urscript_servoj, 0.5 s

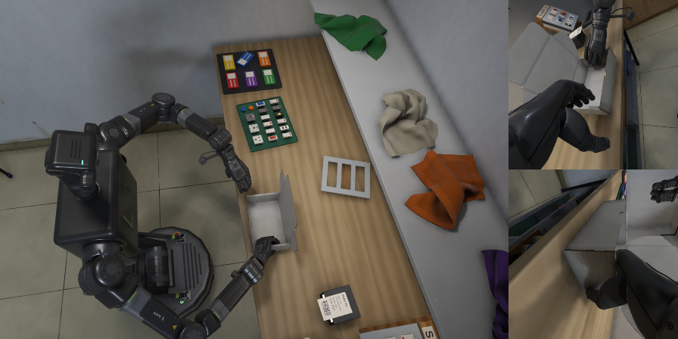R joints 44 38 -69 81 77 -24 -79, 551 -128 825, 65 2 -76, -2 100 1, 5, tips 13 38 123, 21 58 125, 4 59 124, -13 59 122, -28 57 110. L joints 46 49 -55 108 72 -59 -13, 437 145 944, 1 -2 -100, -50 87 -3, 75, tips 15 -2 124, 21 -91 126, 4 -92 125, -13 -92 122, -27 -92 108. Torso joints 375. Base. Camera 363 -472 2234, 11 46 -88, 98 -17 3
servoj([0.7711, 0.6661, -1.1996, 1.4125, 1.3379, -0.4183, -1.3827]) # right
rq_move(241) # right
set_thumb([0.013, 0.038, 0.123]) # right
set_index([0.021, 0.058, 0.125]) # right
set_middle([0.004, 0.059, 0.124]) # right
set_ring([-0.013, 0.059, 0.122]) # right
set_little([-0.028, 0.057, 0.110]) # right
servoj([0.8029, 0.8624, -0.9562, 1.8910, 1.2587, -1.0366, -0.2311]) # left
rq_move(56) # left
set_thumb([0.015, -0.002, 0.124]) # left
set_index([0.021, -0.091, 0.126]) # left
set_middle([0.004, -0.092, 0.125]) # left
set_ring([-0.013, -0.092, 0.122]) # left
set_little([-0.027, -0.092, 0.108]) # left
set_torso([0.375])
set_base([0.000, 0.000, 0.0000])

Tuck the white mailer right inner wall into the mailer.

servoj([0.7680, 0.6690, -1.1997, 1.4214, 1.3262, -0.4171, -1.3707]) # right
rq_move(248) # right
set_thumb([0.013, 0.039, 0.123]) # right
set_index([0.021, 0.058, 0.126]) # right
set_ring([-0.013, 0.057, 0.121]) # right
set_little([-0.028, 0.057, 0.111]) # right
servoj([0.7430, 0.9818, -0.9160, 1.9971, 1.2095, -0.9997, -0.0932]) # left
rq_move(53) # left
set_thumb([0.015, -0.001, 0.124]) # left
set_index([0.021, -0.092, 0.126]) # left
set_middle([0.004, -0.093, 0.125]) # left
set_little([-0.027, -0.094, 0.108]) # left
set_base([0.000, 0.000, -0.0003])
